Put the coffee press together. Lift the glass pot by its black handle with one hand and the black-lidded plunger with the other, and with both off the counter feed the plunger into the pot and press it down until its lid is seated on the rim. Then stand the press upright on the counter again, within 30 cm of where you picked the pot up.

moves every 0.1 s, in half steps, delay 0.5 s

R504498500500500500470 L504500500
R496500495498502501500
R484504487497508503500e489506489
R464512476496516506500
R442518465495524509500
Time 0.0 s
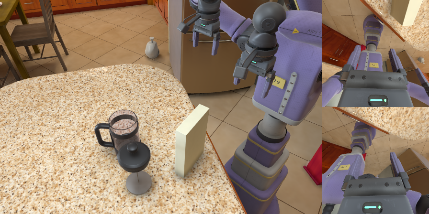C543 R533606431500600500431500573068e536582481 L555603374500600500431500573068e609567360

R428520456493528509500
R422522452492532512500
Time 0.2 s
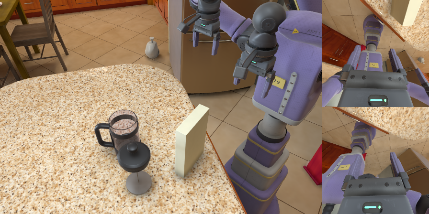C543 R533606430500600500431500573068e536582481 L555603374500600500431500573068e609567360

R418522454493532514500 L504498500
R417522452493532514500
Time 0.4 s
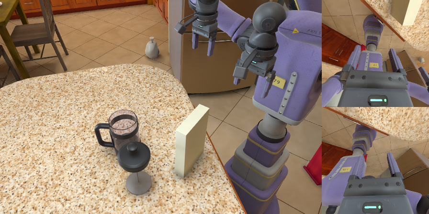C543 R530607429499600499435500576047e535582480 L555603374500600500431500573068e609567360

R417522452493532516500e489488442
R417522452495532515500
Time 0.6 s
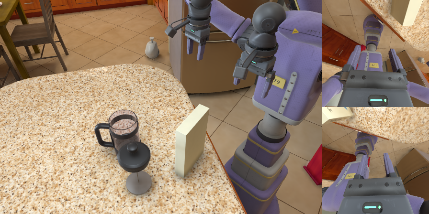C543 R523609424496600497442500582038e533582478 L555603374500600500431500573068e609567360

R418522454495532515500
R418522454495532515500
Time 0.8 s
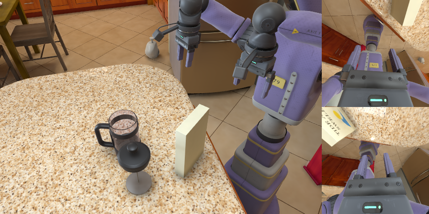C543 R513612419491600495453500588038e532582474 L555603373500600500431500573068e609567360

R422528459498532516500
R429536464498532516500
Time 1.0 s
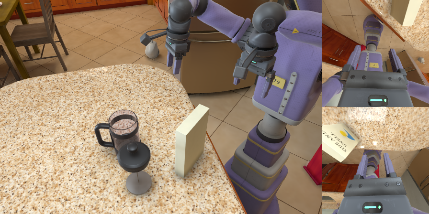C543 R504615414486599495464500593038e530581469 L555603374500600500431500573068e609567360

R442542474498528516500
R456544488499524513500
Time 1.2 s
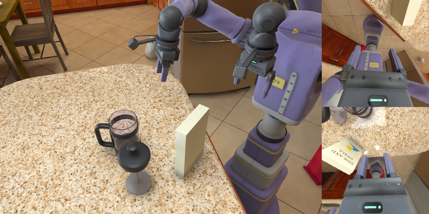C543 R494617408481598496475500597038e529580462 L555603374500600500431500573068e609567360

R472536496500518511500
R487524499500512506500
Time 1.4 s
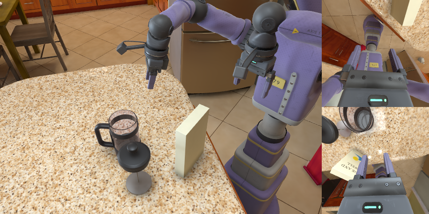C543 R485620403476597497487500599038e528581454 L555603373500600500431500573068e609567360

R498512501500506504500
R503504503499502503500
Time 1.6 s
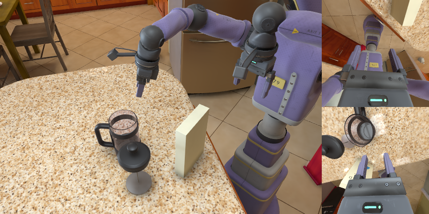C543 R477625400471596500499500600038e527584446 L555603373500600500431500573068e609567360

hold
hold
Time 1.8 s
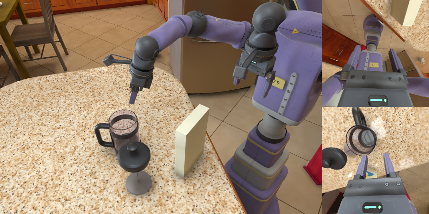C543 R473630399467594503508499600038e526587441 L555603373500600500431500573068e609567360

hold
hold
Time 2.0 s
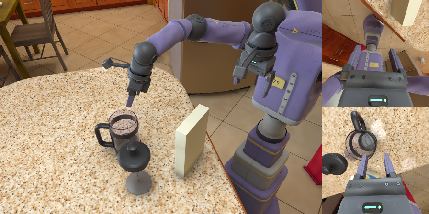C543 R471632398466594504511499599038e526589439 L555603374500600500431500573068e609567360

R507498501
R512498502
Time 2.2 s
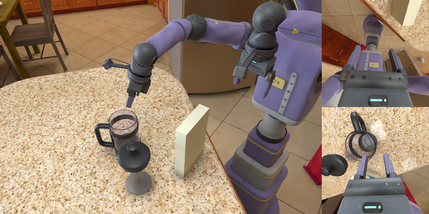C543 R471633399465594504512500599038e526589439 L555603374500600500431500573068e609567360

R512496502
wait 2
R507500501
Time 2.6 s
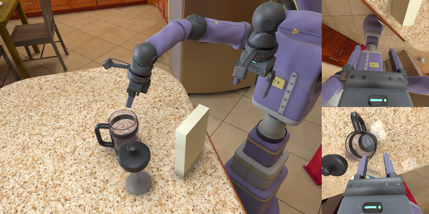C543 R471633399465594504512500599038e526589439 L555603374500600500431500573068e609567360

hold
R503504503
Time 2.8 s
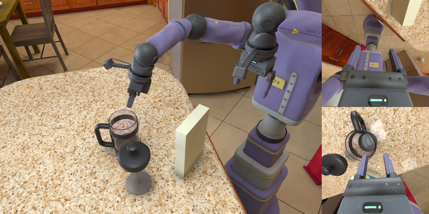C543 R471632399465594504512500599038e526589439 L555603374500600500431500573068e609567360

R499512503
R494526500
R489538500
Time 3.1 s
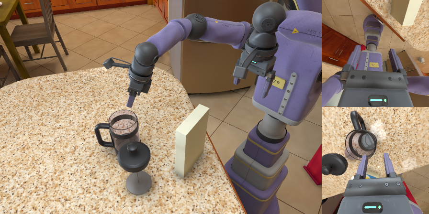C543 R472632399465594504512500599038e526589439 L555603374500600500431500573068e609567360

R488542503
R491540504
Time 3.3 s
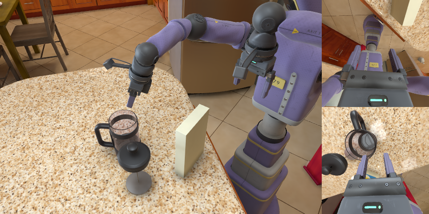C543 R472632399465594504512500599038e526589440 L555603373500600500431500573068e609567360

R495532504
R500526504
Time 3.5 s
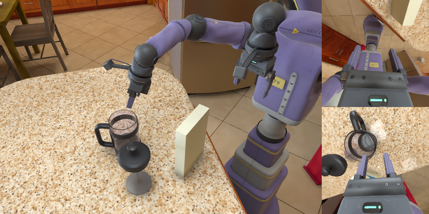C543 R471634399465594504512500599038e526590439 L555603374500600500431500573068e609567360

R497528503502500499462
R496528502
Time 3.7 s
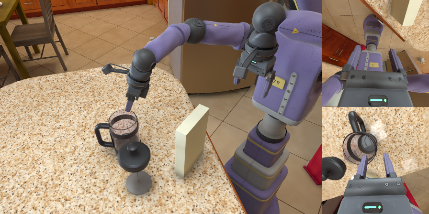C543 R469638398465594504512500599038e525593438 L555603374500600500431500573068e609567360

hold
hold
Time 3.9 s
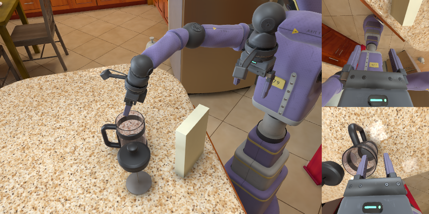C543 R467643399465594504512500599037e525595436 L555603374500600500431500573068e609567360

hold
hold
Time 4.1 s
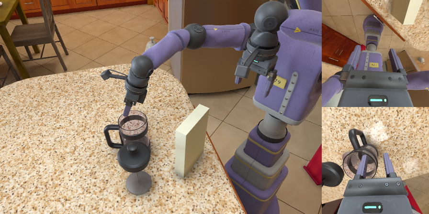C543 R467643399464593503512502599038e525596436 L556602374500600500431500573068e608567360

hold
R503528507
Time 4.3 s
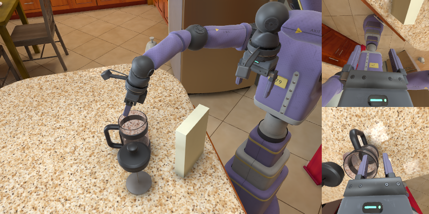C543 R467643398463593502512502599027e525597435 L556603373500600500432500573068e608567360

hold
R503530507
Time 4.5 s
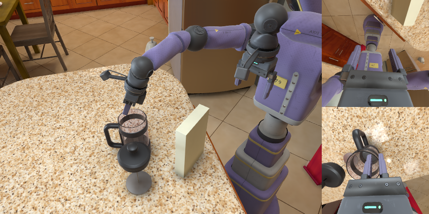C543 R466643398463593503511502599015e525597435 L555603373500600500431500573068e608567360

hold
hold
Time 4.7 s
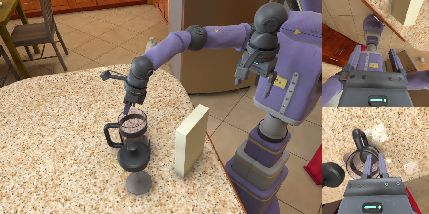C543 R466643398463593503511502599014e525597435 L556603373500600500431500573068e608567360

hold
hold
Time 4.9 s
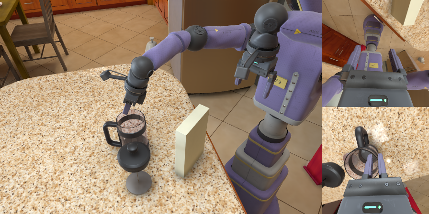C543 R466643398462593503511501599005e525597435 L556603373500600500431500573068e608567360

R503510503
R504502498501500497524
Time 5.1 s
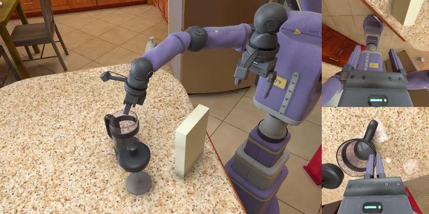C543 R466644398463593504512501599005e525598435 L555603373500600500431500573068e608567360

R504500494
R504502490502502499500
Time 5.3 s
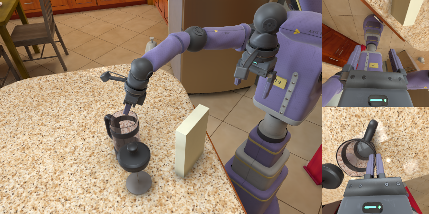C543 R466644398464593504512501599005e525598435 L555603373500600500431500573068e608567360

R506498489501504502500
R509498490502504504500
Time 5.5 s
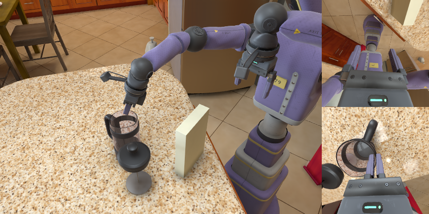C543 R466644398464593504512501599005e525598435 L555603373500600500431500573068e608567360

R511510495502504504500
R513522501
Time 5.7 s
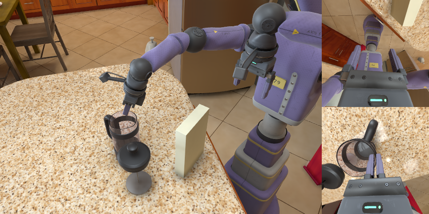C543 R466644397464593504512501599008e525598434 L555603373500600500431500573068e608567360

R513526505
R515524505498500501471
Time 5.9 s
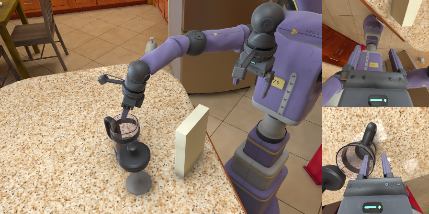C543 R465645396465593505513500599029e526599431 L554603373500600500431500573068e608567360

R512514504
R510504502
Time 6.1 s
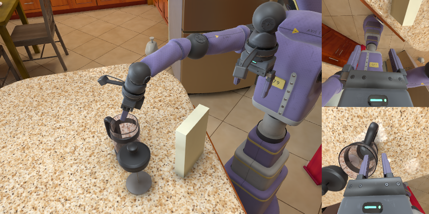C543 R465645394464593506514500599029e527600428 L555602374500600500431500573068e609567360

hold
hold
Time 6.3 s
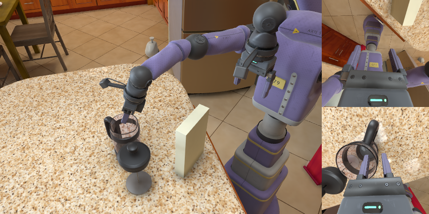C543 R466648394463593506515500599029e527601429 L555602373500600500431500573068e609567360

hold
hold
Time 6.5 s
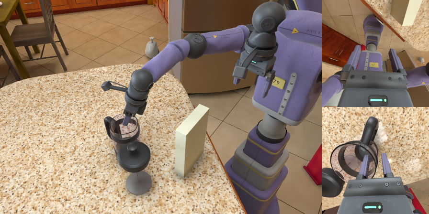C543 R466651395463593505515500599022e526601431 L555602374500600500431500573068e609567360

hold
hold
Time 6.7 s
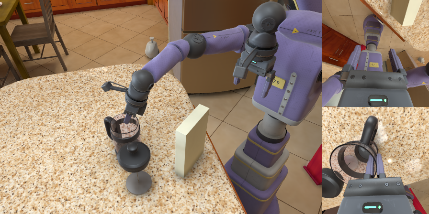C543 R466651394463593505515500599006e526601431 L555602374500600500431500573068e609567360

R512498508502496499500
R517498515502490499500
R524500527500480500500
R530498535500472500500
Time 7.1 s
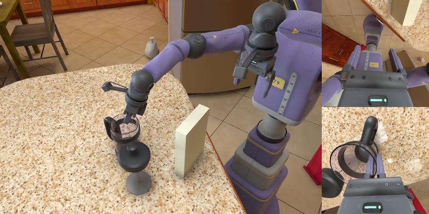C543 R466651394463593505515500599006e526601431 L555603374500600500431500573068e609567360

R532498541500466500500
R533498538500464500500
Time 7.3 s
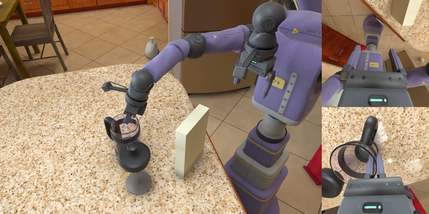C543 R467651394463593505514500599006e526601431 L555603373500600500431500573068e609567360

R534498536500464500500
R534498536502462499500
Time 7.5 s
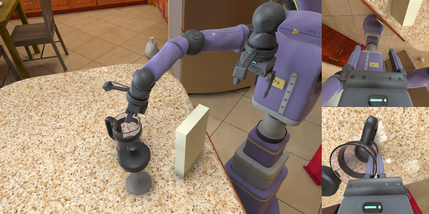C543 R468651396463593503509500600006e525600434 L555603373500600500431500573068e609567360

R532498535500462500500
R531498533500464500500
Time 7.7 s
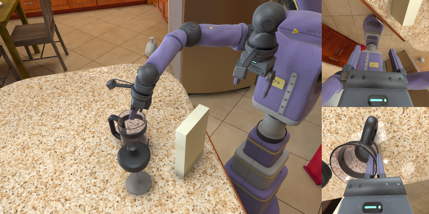C543 R471651400463593499497500600006e523597443 L555603374500600500431500573068e609567360

R529498529503464501500
R529498527501462502500
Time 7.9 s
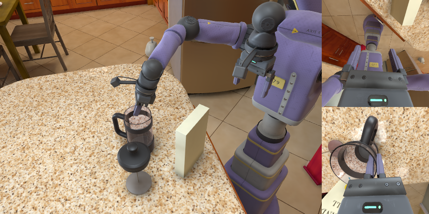C543 R474651404463593493483500599006e522596452 L555603374500600500431500573068e609567360

R530498525500462500500
R529498523500464500500
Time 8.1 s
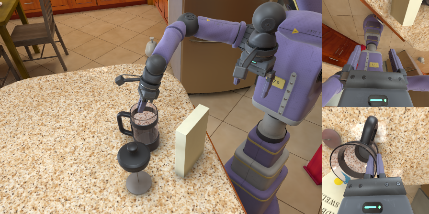C543 R477651408465593488468500595006e523596460 L555603373500600500431500573068e609567360

R525498520500464500500
R525498518500464500500
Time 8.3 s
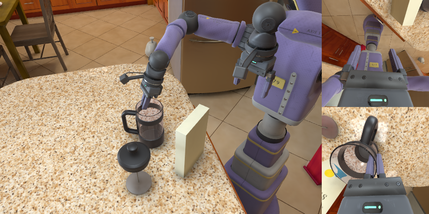C543 R481651411467593483456500590006e524597467 L555603374500600500431500573068e609567360

R525498513500464500500
R524498512500462500500
